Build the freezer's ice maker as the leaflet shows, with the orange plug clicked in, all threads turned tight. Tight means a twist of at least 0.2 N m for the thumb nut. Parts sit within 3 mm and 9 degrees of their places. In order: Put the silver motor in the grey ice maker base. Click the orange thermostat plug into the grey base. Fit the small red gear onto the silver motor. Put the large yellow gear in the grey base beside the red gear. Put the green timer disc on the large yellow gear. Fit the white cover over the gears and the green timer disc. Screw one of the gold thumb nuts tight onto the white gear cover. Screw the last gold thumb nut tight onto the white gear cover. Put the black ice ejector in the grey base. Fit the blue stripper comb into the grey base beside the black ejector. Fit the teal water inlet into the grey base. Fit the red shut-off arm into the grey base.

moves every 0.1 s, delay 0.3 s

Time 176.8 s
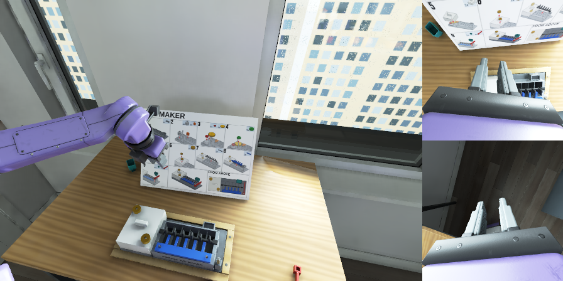C539 R646606240535593511531500405027e604581158 L452612362510593534589507455053e379565293

L436522533495519502500
L441526533495521500500
L451534538495523498500
L463540544497524496500
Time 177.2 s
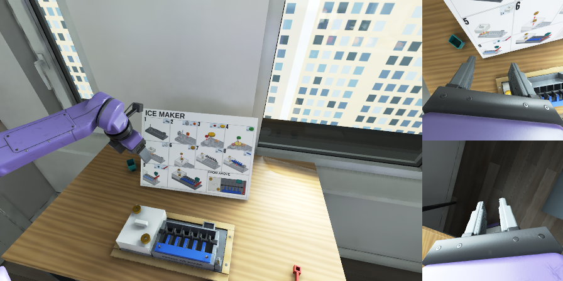C539 R646606240535593511531500405027e604581158 L432617375511595529580509441063e376570291

L476546548498523494500
L487550549500521493500
L494548540501516494500
L499544528502511496500
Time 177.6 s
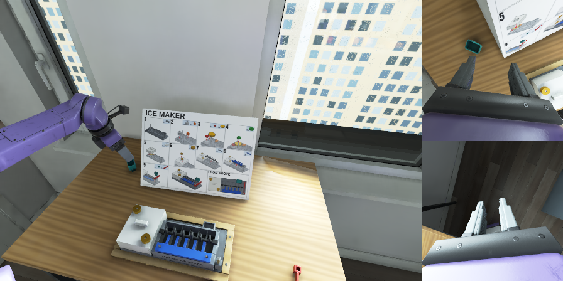C539 R647606241535593511531500405027e604581158 L416628387520596520563503422063e382567298

L501530515502506498500
hold
hold
L501501500
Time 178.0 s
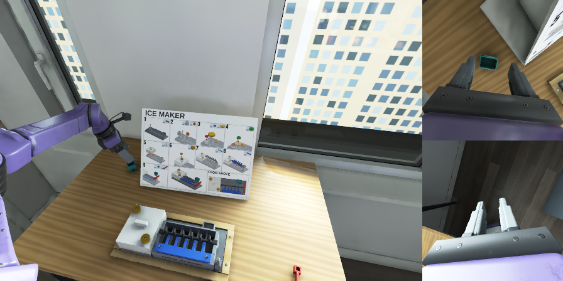C539 R646606240535593511531500405027e604581158 L414643399529595515548500413063e393570309

hold
hold
L498509498
L497518496
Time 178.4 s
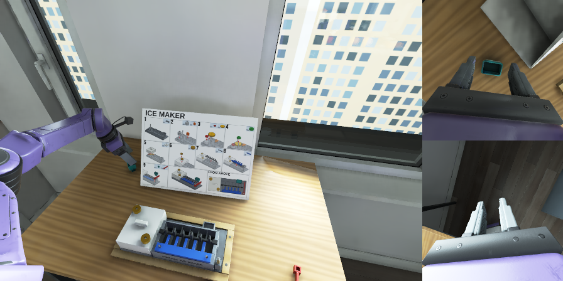C539 R646606240535593511531500405027e604581158 L414645400529594516547500412063e393571310

L497526496
L498527497
L499520499
hold
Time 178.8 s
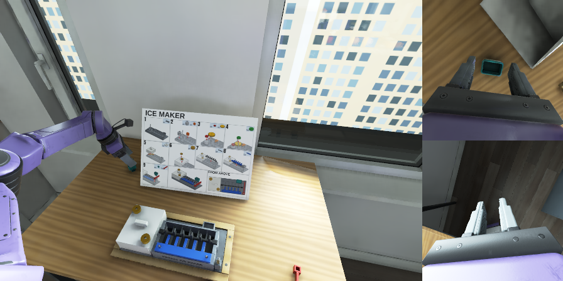C539 R646606241535593511531500405027e604581158 L413650399529594516547500412063e393573310

L500503500500500499500
hold
hold
hold
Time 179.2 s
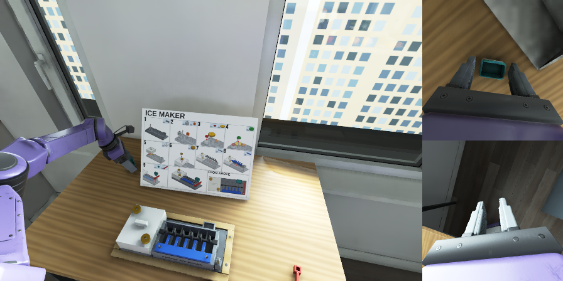C539 R646606240535593511531500405027e604581158 L413655399529594516547500412063e394575311

L500500500500500500460
L500500500500500500460
L500500500500500500460
L500500500500500500490
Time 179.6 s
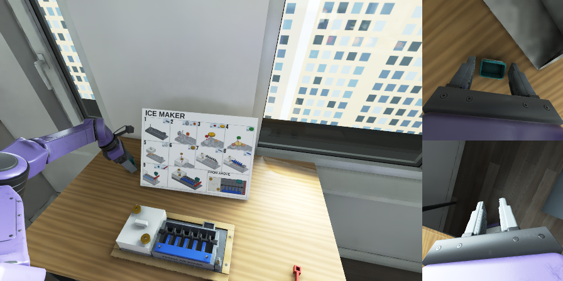C539 R646606240535593511531500405027e604581158 L413655399530594516547500412062e394575311

L501500500500500500490
L500500500500500500490
hold
L500500500
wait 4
L500485499
L501469496500498501500
L501451488499494502500
L504441477498489503500
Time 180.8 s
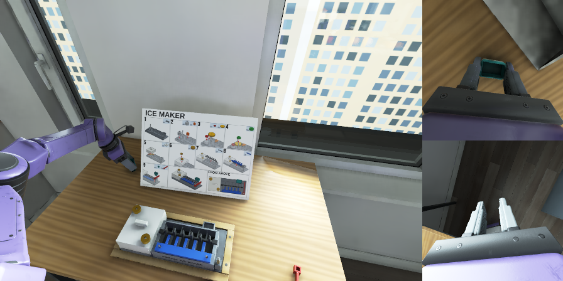C539 R646606240535593511531500405027e604581158 L413655399530594516547500412043e394575311

L509440467498484503500
L517445460498482504500
L529456456499482504500
L540467454501483505500
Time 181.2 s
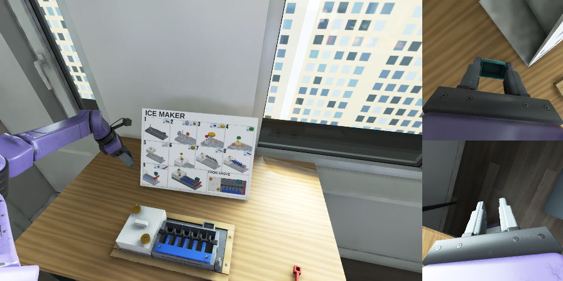C539 R646606240535593511531500405027e604581158 L414640395527595517553500415043e386568303

L550478454502485505500
L555486454504486505500
L558492455504487504500
L559496456505488504500
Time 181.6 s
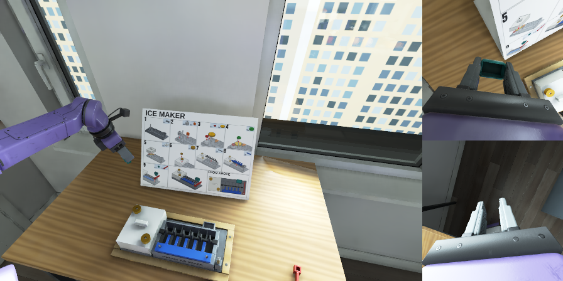C539 R647606241535593511531500405027e604581158 L422626381519596522568503427043e377570292

L560499457505488503500
L560502457504489502500
L560505457503488500500
L561508458502487498500
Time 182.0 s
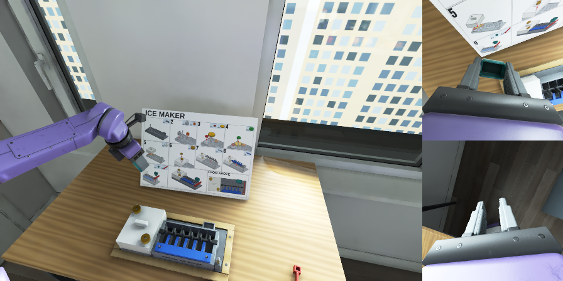C539 R646606241535593511531500405027e604581158 L440623367510595529578510438043e377569291

L561511458502486497500e531474529
L561514458501486495500e537476532
L561518458499485494500e544480535
L561520459498484492500
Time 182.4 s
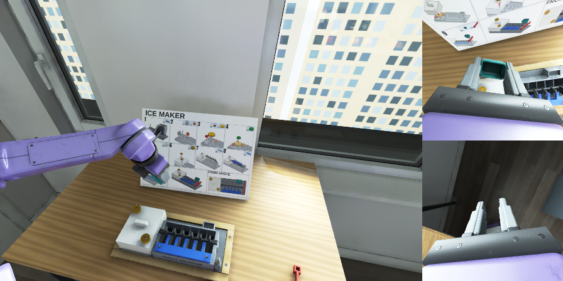C539 R646606241535593511531500405027e604581158 L459625354505594534585513450043e384560298

L561523460497484491500
L558526462497485491500
L547529469498488493500
L533530478498491495500
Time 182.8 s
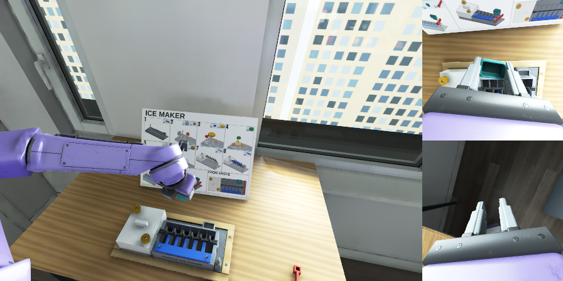C539 R646606241536593511531500405027e604581158 L478630341504594534593509465043e399554309

L519522488
L508513495
hold
L500501500500500499500
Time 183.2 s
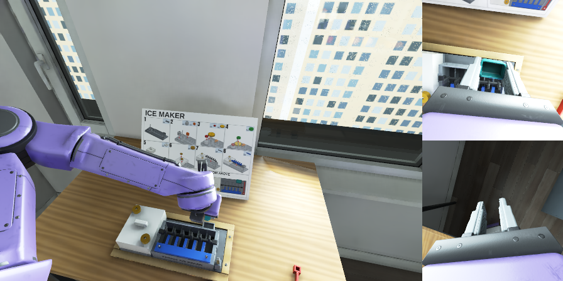C539 R646606240535593511531500405027e604581158 L492639331506594533597501477043e412555317

hold
hold
L499504500498499500500
L499508501496499500500
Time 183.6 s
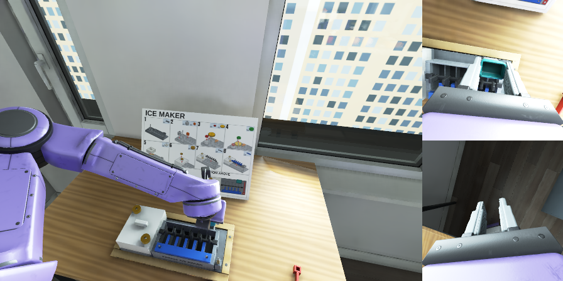C539 R646606240535593511531500405027e604581158 L494641330507594533598500478043e413556318

L499512501
L499513501497499500500
L499514500
L499513500
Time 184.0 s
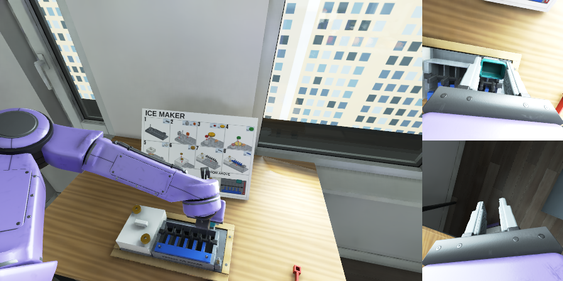C539 R646606241535593511531500405027e604581158 L494643330507595530598499479043e413557318

L500511500
hold
L500511500
hold
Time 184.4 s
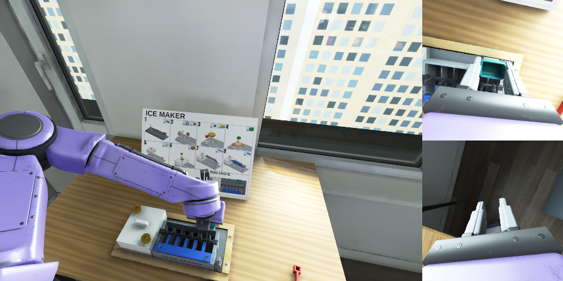C539 R647606241536593511531500405027e604581159 L494645331508595531598498480043e413558320

hold
L500506500
L500501500
hold
L500502501
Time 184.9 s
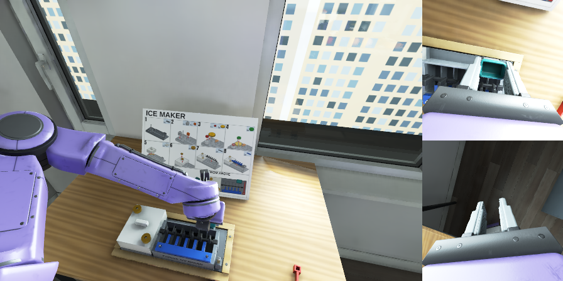C539 R647606241536593511531500405027e604581159 L494645331508595531598498480043e413558319

hold
L499502500
hold
hold
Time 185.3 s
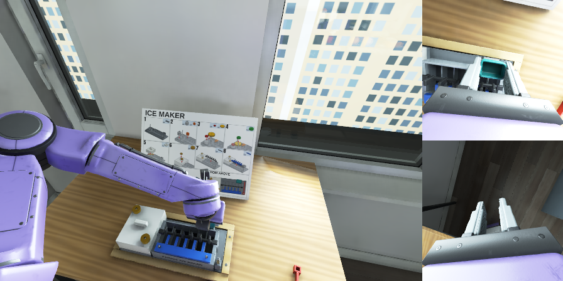C539 R646606241535593511531500405027e604581158 L493645330507595529598499480043e413558319

L499502499
L499502498
hold
L500502498
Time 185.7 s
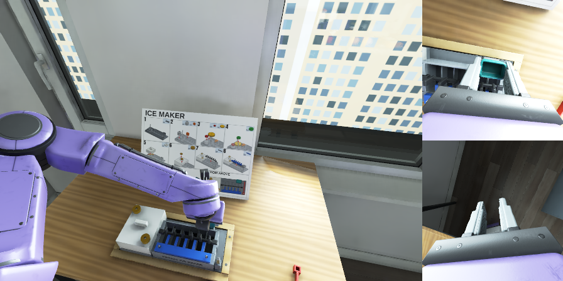C539 R646606241535593511531500405027e604581158 L493645330507595529598499480043e413558318

L501502498
L502502499
L502502500
L501502502
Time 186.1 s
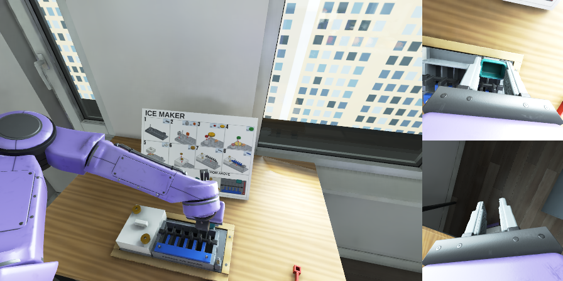C539 R646606240535593511531500405027e604581158 L493645330507595530598499480043e413558318

hold
L499502503
L498502502
L497502501
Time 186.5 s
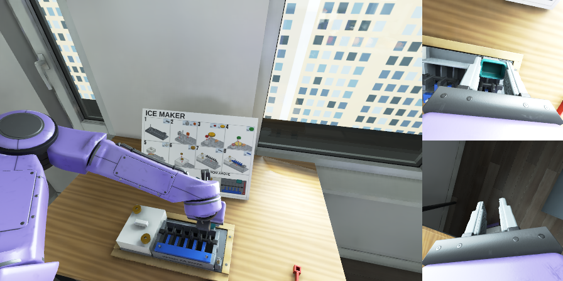C539 R646606241535593511531500405027e604581158 L494645330507595529598499480043e414558319

L497502500
L497502499500500501500
L498502498
L499502497
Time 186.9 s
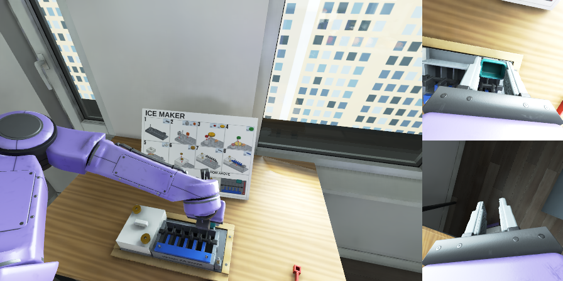C539 R646606241535593511531500405027e604581158 L493645331508595529598498480043e413558319

hold
L502500497
L502500498
L502500499
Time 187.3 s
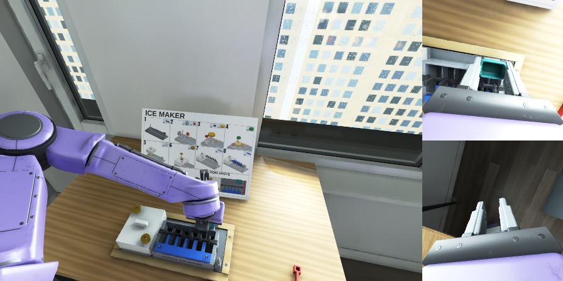C539 R646606240535593511531500405027e604581158 L493645330507595529598499480043e413558318

hold
L500500500
hold
hold
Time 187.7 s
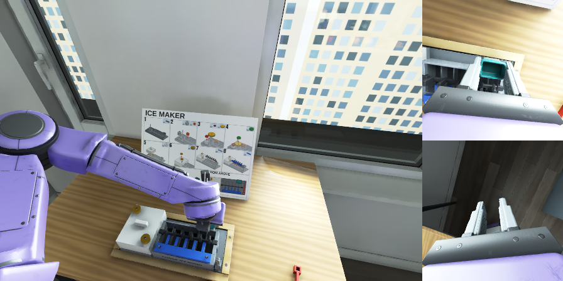C539 R646606240535593511531500405027e604581158 L493646330506595529598500480043e414558319

L500504500
L500507500
L500508500
hold
hold
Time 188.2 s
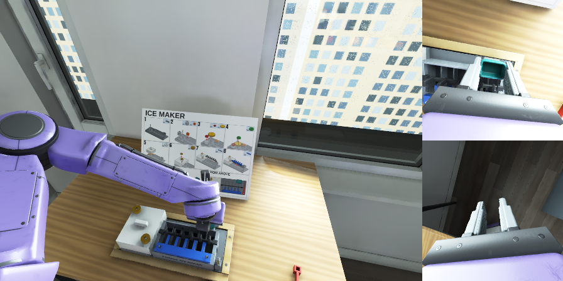C539 R646606241535593511531500405027e604581158 L493646330507595529598499480043e414558319

hold
hold
L500502500499500500510
L500502500499500500506
hold
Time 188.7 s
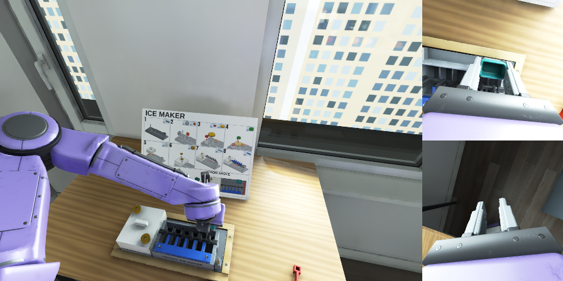C539 R646606241535593511531500405027e604581158 L493647330506595529598500480043e414559319

hold
L500491500
L500477500
L506463497500501499500
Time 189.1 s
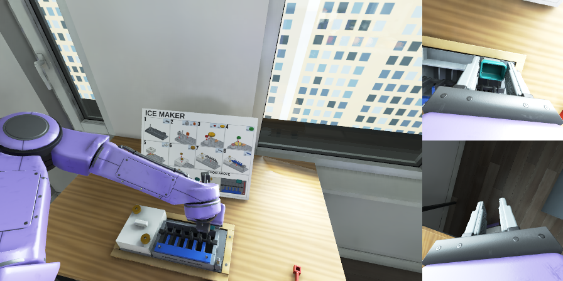C539 R646606240535593511531500405027e604581158 L493648330506596529598500480049e414559319

L518455492499502498500
L534462484497503496500
L551480477495504494500
L562499472493505494488
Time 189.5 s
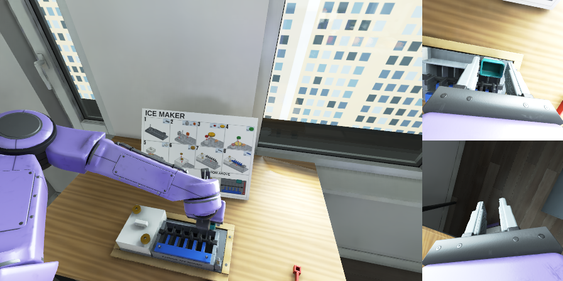C539 R646606240535593511531500405027e604581158 L494641330507596529598499479049e413555317

L568512470493506494500
L569516469493506496500
L569517468493506498500
L568518467493505501500
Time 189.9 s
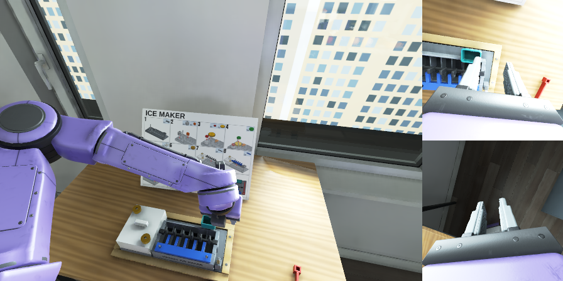C539 R646606241535593511531500405027e604581158 L509634323513596523597493475037e426554321

L568518467492505504500
L566519468491504508500
L565520468489505511500
L555523471489504512500
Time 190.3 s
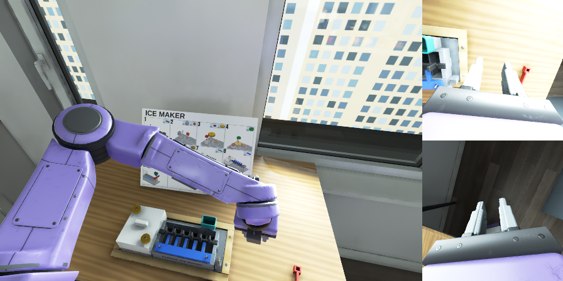C539 R646606240536593511531500405027e604581158 L531639313515598515595490470037e448559323

L542526477491503509500
L526524486495502506500
L512517494
hold
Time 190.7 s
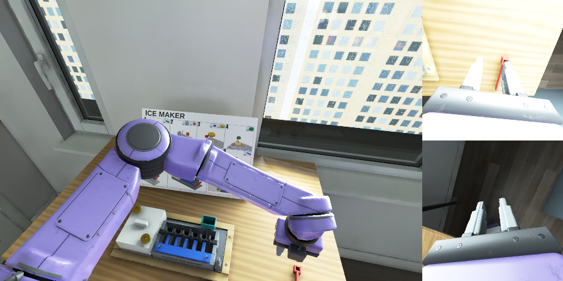C539 R646606240535593511531500405027e604581158 L550646303504600503594498467037e471567317

hold
L500501500
hold
L500502500
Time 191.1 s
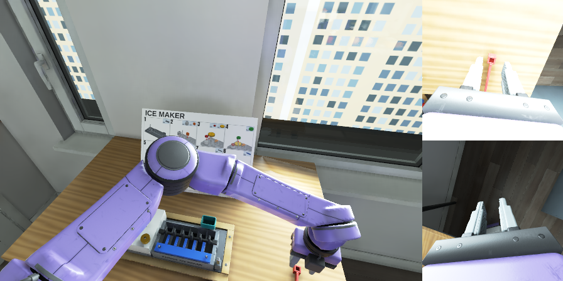C539 R646606240535593511531500405027e604581158 L555651301500600500594500465037e476570315

L499508500
L498516500
L498521500499499500500
L499521500
L499515500
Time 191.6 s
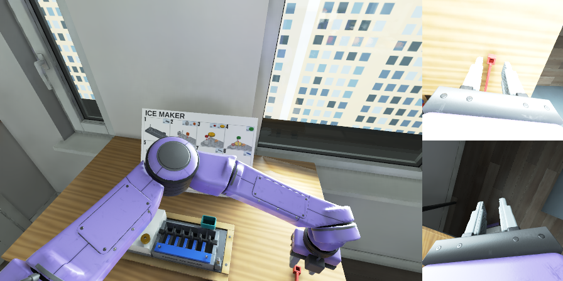C539 R646606241535593511531500405027e604581158 L555652301500600501594500465037e476571315

hold
L500503500
hold
hold
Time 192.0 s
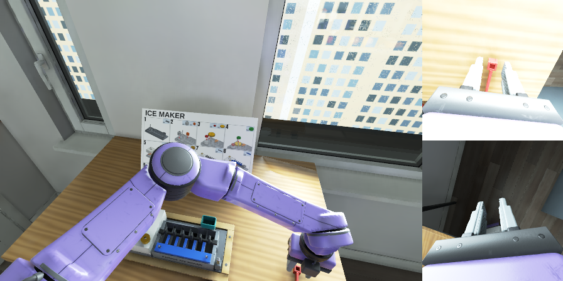C539 R646606240535593511531500405027e604581158 L554658301500600500594500466037e477574315

hold
L499500500500500500463
hold
hold
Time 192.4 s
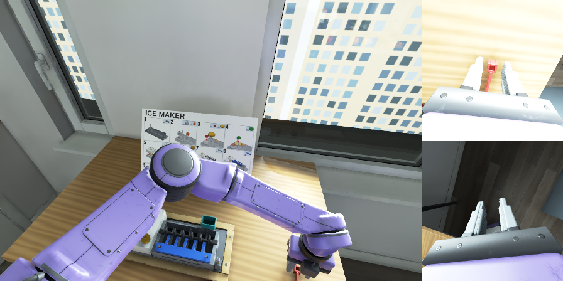C539 R646606240535593511531500405027e604581158 L554659301500600500594500466037e477574315

hold
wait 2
L498486500500503500500
L495473500500508500500
L488467501500519499500
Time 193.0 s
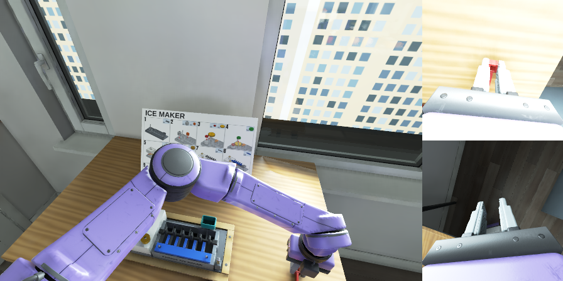C539 R646606240535593511531500405027e604581158 L554659301500600500594500466016e477574315

L481472501500530500500
L475481501500538500500
L473488501500542500500
L472492501500544500500
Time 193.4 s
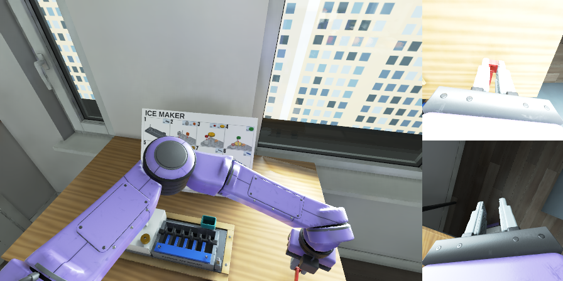C539 R646606241535593511531500405027e604581158 L551651301501600500588499452016e473569317

L472493501500544500500
L472493501501544501500
L473493501501543500500
L473493501500543501500
